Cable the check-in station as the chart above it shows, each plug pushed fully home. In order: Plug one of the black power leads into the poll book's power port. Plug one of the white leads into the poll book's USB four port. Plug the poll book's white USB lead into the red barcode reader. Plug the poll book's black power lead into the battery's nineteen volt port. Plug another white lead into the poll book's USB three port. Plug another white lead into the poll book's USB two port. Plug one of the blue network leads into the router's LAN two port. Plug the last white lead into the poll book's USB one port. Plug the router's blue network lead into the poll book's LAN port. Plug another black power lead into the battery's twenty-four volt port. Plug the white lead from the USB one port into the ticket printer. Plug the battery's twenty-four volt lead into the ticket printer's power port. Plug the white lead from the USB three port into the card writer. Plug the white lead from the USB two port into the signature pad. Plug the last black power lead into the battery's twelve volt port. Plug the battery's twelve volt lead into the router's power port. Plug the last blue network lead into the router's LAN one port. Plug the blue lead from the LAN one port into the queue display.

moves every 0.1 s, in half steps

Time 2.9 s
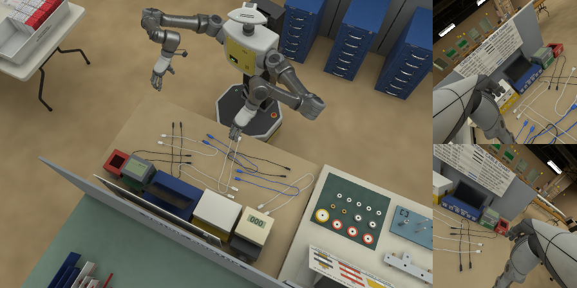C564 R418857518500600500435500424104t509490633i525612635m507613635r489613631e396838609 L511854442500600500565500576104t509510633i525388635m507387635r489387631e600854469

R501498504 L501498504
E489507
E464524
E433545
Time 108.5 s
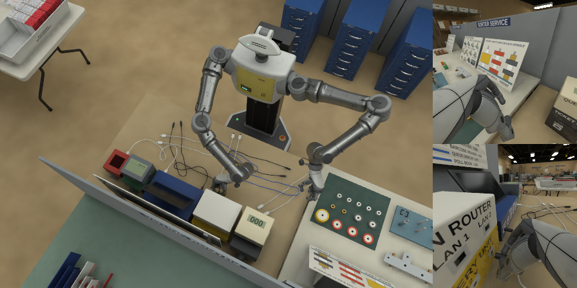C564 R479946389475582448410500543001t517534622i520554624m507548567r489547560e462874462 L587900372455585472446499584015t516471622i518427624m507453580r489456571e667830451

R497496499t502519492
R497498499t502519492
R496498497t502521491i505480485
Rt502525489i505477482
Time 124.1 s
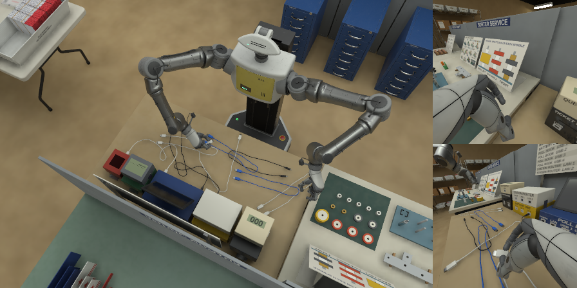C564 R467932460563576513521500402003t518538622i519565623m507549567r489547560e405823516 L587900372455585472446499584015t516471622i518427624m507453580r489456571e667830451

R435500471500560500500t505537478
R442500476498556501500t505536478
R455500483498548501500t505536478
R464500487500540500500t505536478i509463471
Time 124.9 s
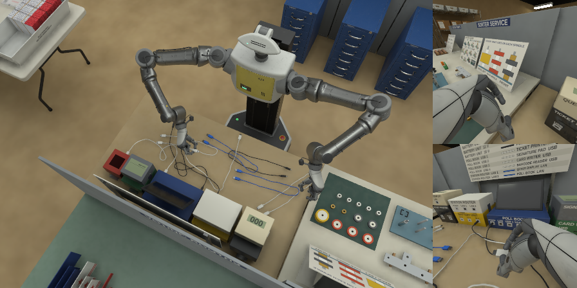C564 R447932449556577469451501413002t518539622i519566623m507549567r489546560e389856553 L587899372455585472446499584015t516471622i518427624m507453580r489456571e667829450

R454500477498562501500t504535478
R458498475496562502500t504535479
R462500475496562502500t504535479e506558463
R466504475498564501500t504535479
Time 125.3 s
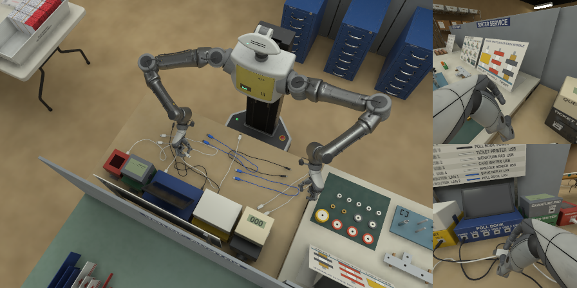C564 R436933444538577448418501443002t518539622i519566623m507549567r489546560e390868552 L587900372455585472446499584015t516471622i518427624m507453580r489456571e667830450

R467506472498564501500t504535479
R472508472499562503500t504535479e519552416
R474512471499562503500t504534479e523546407
R477514469499562503500t504534479e531554405
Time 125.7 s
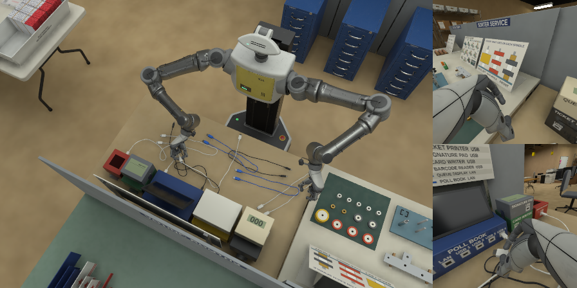C564 R428935437511576436401501485002t518539622i519566623m507549567r489546560e393879537 L587900372455585472446500584015t516471622i518427624m507453580r489456571e667830451

R480520470501562502500t504534479e539550401
R484520470501562502500t504534479e542522390
R487522471501562502500t504534479e545496384
R490520472501554502500t504534479e544490398
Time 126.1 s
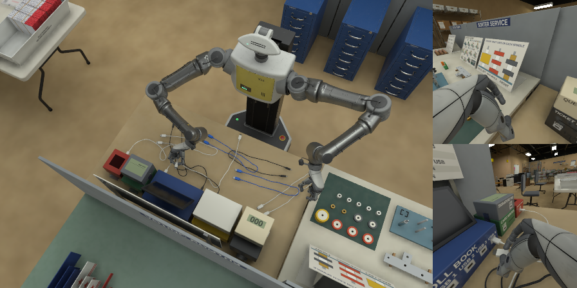C564 R422940431482577438404501529002t518539622i519566623m507549567r489546560e401884516 L587900372455585472446500584015t516471622i518427624m507453580r489456571e667830451

R492518475501544502500t504534479e541494418
R488526472500526500500t504534479e535492437
R483534468500510500500t504534479e525484453
R485524476t504534479e515486472
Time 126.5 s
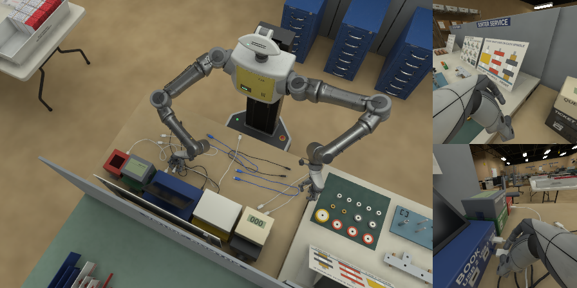C564 R418946425469577444413500549002t518539622i519566623m507549567r489546560e407881503 L587900372455585472446499584015t516471622i518427624m507453580r489456571e667830451

R495510491t505536478i509462472e510494484
Rt505535479i509463473e503500496
Rt504531483i508466478m500500499r500501499
Rt503526486i506470482m500501498r500501498
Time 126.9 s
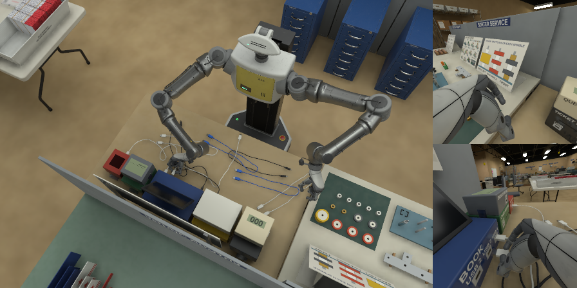C564 R418947423469577444413500549002t518539622i518566623m507549567r489547560e408880502 L587900372455585472446499584015t516471622i518427624m507453580r489456571e667830451

Rt502521490i505475487
Rt501517492i504479490m500500499
Rt502518492i504479490m500499501
R501498502500502500500t502518492r500500501
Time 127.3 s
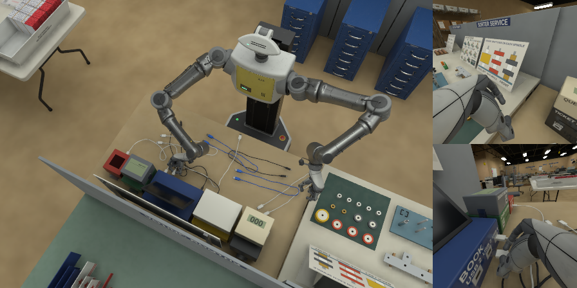C564 R418947423469577444413500548003t518538622i518564624m507550565r489547558e408880502 L587900372455585472446499584015t516471622i518427624m507453580r489456571e667830451

R501496497500510496500t502519492m500499502e510492484
R503494492498516492500t502519492e515482472
R502494490499512494500t502521491i504478488
Rt502519492i504480489e508486485
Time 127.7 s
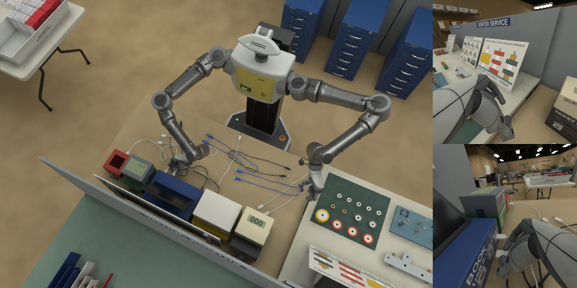C564 R418947422467578446417503555003t517537622i519564624m507549567r489547559e410878498 L587900372455585472446499584015t516471622i518427624m507453580r489456571e667831451

R497496499t502519492
Rt502519492
Rt502519492
Rt502519492
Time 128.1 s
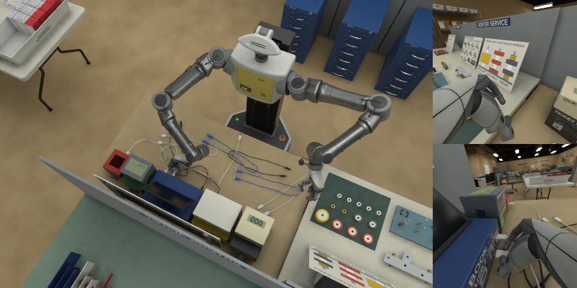C564 R418947421468578446417504556003t517537622i520564624m507549567r489547559e410876497 L587900372455585472446499584015t516471622i518427624m507453580r489456571e667830451

Rt502519492
R498498505500502500500t502519492
R497496506500504500500t502519492e506492490
R496496505t502519492e505482488
Rt502519492e505482488
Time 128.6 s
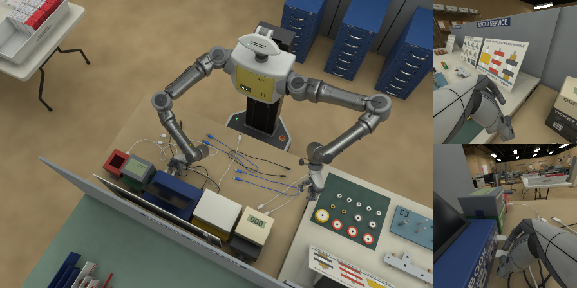C564 R418946422466578447418504557003t517537622i520564624m507549567r489547559e411874496 L587900372455585472446499584015t516471622i518427624m507453580r489456571e667830451

R497500499t502519492
R496498497t502519492e506488490
R496498497t502519492e509484486
R496498497t502519492e509486486
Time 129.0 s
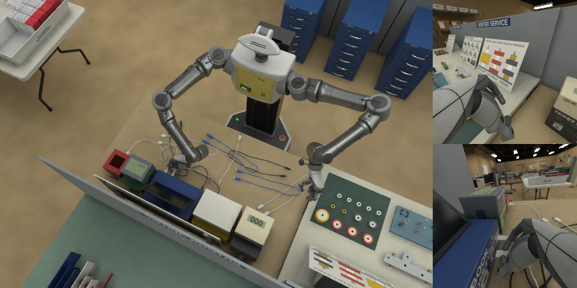C564 R417946421466578447418503557003t517537622i520564624m507549567r489547559e411871494 L587900372455585472446499584015t516471622i518427624m507453580r489456571e667830451

Rt503523489i504476486r500499501
Rt503527487i505473483
Rt504531484i506470479
Rt505534481i508467476
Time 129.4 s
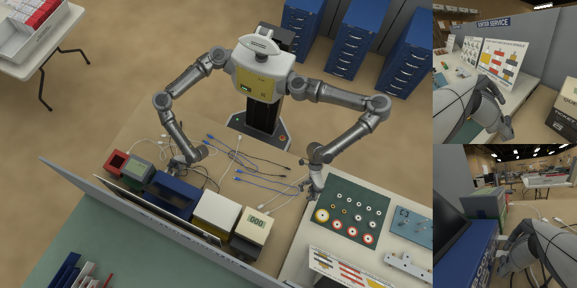C564 R417946421467578447418504557003t517537622i519564624m507549567r489546560e412870494 L587900372455585472446499584015t516471622i518427624m507453580r489456571e667830451

Rt505538478i509465472
Rt505539477i509464471
Rt505539477
R498500501t505538477
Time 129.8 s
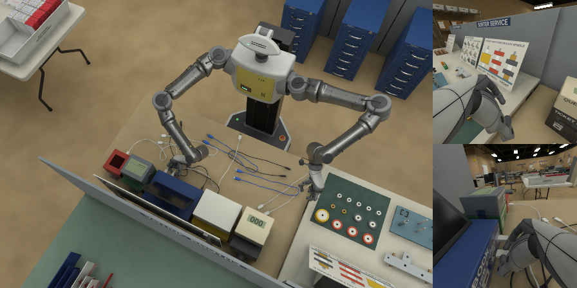C564 R417946421467578447418504557002t518539622i519565624m507549567r489546560e412870494 L587900372455585472446499584015t516471622i518427624m507453580r489456571e667830451

R497500499t505538477
R496500497t505537477
R494500492t505537477
R490500489t505537477
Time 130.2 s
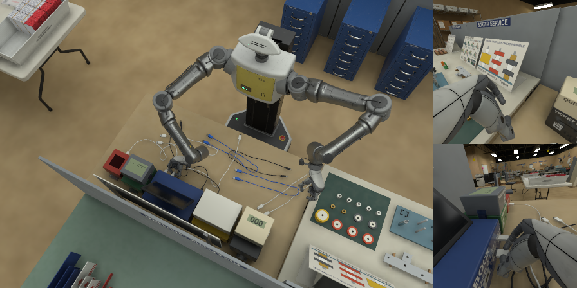C564 R417946420467578447418504557002t518539622i519566623m507549567r489546560e412870493 L588900372455585472446499584015t516471622i518427624m507453580r489456571e667830451

R488500486t505537477
R486500482t505537477
R486500482t505537477
Rt505537478
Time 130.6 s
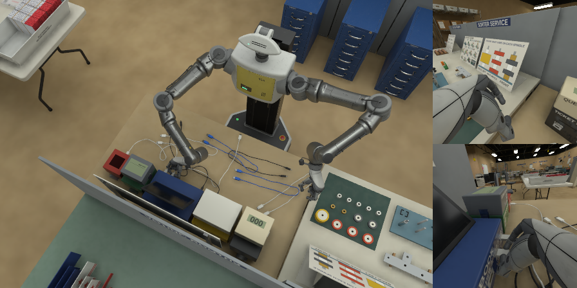C564 R417947418467578447418504557002t518540622i518567623m507549567r489546560e413870493 L588900372455585472446499584015t516471622i518427624m507453580r489456571e667830451

R489498492t505536478
Rt505536478
Rt505536478
R494498497t504531483i508466478m500500502r500500501
R499498503t501513493i504482491m500499506r500498505
R501498506t499495499i500500499m500497509r500500507
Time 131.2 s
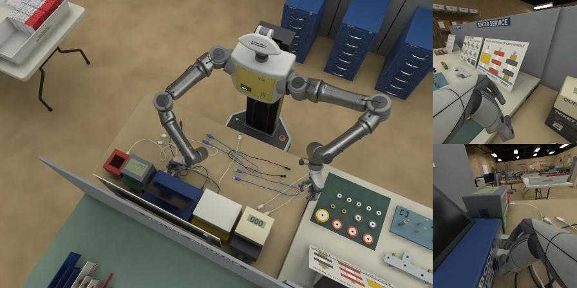C564 R417947419467578447418504557002t518539622i519566623m507548570r489546562e413870493 L587900372455585472446499584015t516471622i518427624m507453580r489456571e667830450

Rt498490500i498506500m500499509r500498509
Rt498490501i497507501m500500507
Ri498506501
R507480514t500499501i499502501
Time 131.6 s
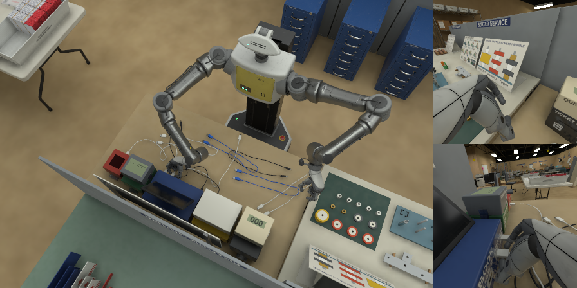C564 R417946419467578447418504557014t516529622i518572624m507547580r489544571e413870493 L588900372455585472446499584015t516471622i518427624m507453580r489456571e667830451

R513456529t500501500e490470507
R519438553500504500500i500499500e487442509
R523436578500510500500e490426507 Le497502495
R503452596501524502500e495420507
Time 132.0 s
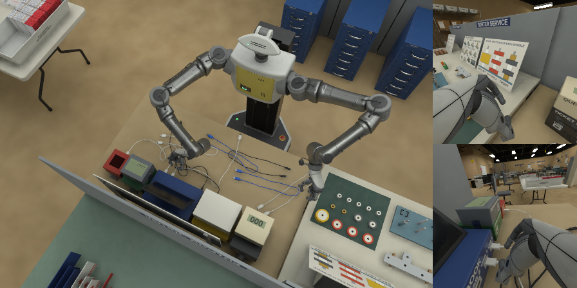C564 R421936429465577447420504559014t516530622i517573624m507547580r489544571e410859495 L587900372455585472446499584015t516471622i518427624m507453580r489456571e667830451

R470472606503538501500e495424512
R445488603503550501500e498438510
R438500593503558501500e497456511
R445512581503562501500e503480501
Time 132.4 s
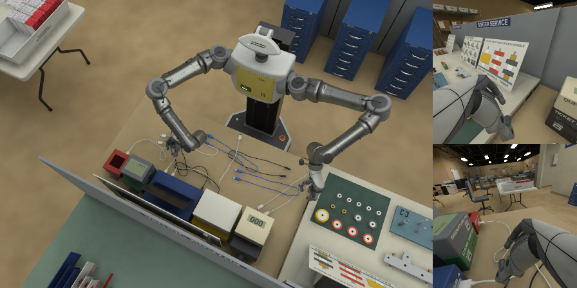C564 R411932451449577462443503582014t516530622i518572624m507547580r489544571e408845498 L587900372455585472446499584015t516471622i518427624m507453580r489456571e667830451

R455518569503564501500e500502500
R463526560503562501500e502514495
R470534554503562501500e501528493
R476534544503556501500
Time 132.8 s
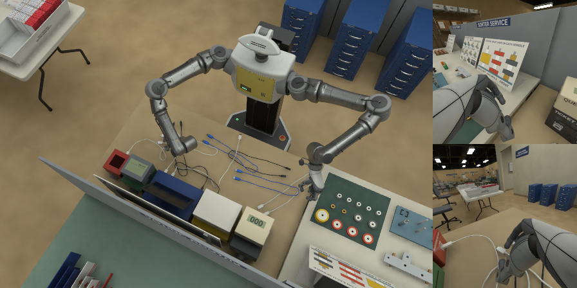C564 R403938465437577489485502599014t516530622i518572624m507547580r489544571e408847498 L587900372455585472446499584015t516471622i518427624m507453580r489456571e667830451

R483532536503550501500
R487534532502534499500
R490536532500518500500
R492526527500508500500
